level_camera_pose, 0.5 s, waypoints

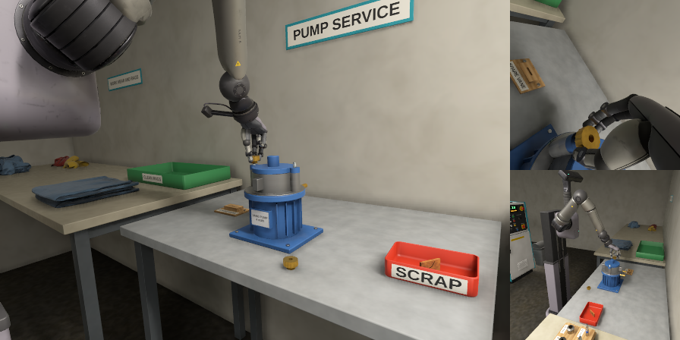R -8 89 794, 0 100 0, 46 0 89, 22, tips 12 20 104, 21 54 105, 6 56 105, -8 36 46. Base. Camera 292, -1 15 99, 100 5 0
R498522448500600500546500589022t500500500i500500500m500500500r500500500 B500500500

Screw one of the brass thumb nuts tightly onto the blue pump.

R498522449501600500599499513007t502524492i498488496m499489495
